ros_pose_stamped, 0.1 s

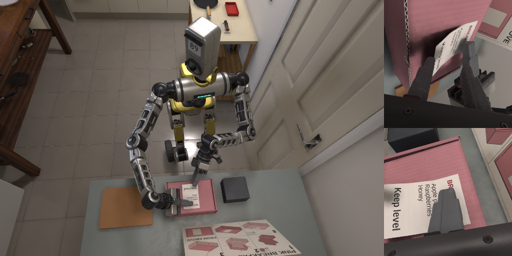R 608 -192 947, 14 80 -58, 98 -18 0, 0. L 523 -152 980, 61 -46 -65, 69 -10 72, 35. Base. Camera 802 -301 2018, -47 17 -86, 24 97 6
right_pose: {position: {x: 0.6085, y: -0.1920, z: 0.9472}, orientation: {x: -0.683, y: -0.571, z: -0.349, w: 0.294}}
right_gripper: {position: 0.0000}
left_pose: {position: {x: 0.5227, y: -0.1516, z: 0.9804}, orientation: {x: 0.731, y: 0.537, z: 0.119, w: 0.403}}
left_gripper: {position: 0.0355}
base: {forward: 0.0000, left: 0.0000, turn_left: 0.000}

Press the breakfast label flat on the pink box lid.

right_pose: {position: {x: 0.5844, y: -0.1888, z: 0.9539}, orientation: {x: -0.683, y: -0.571, z: -0.348, w: 0.293}}
right_gripper: {position: 0.0004}
left_pose: {position: {x: 0.5160, y: -0.1247, z: 1.0048}, orientation: {x: 0.731, y: 0.537, z: 0.119, w: 0.405}}
left_gripper: {position: 0.0420}
